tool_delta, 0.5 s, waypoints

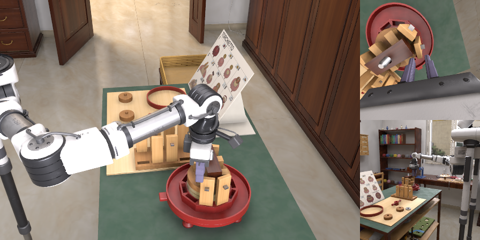R 66 675 747, 0 100 1, -16 1 -99, 24. Base. Camera 858, 1 56 83, 100 -2 0

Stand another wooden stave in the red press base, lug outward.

R380342493500500473502
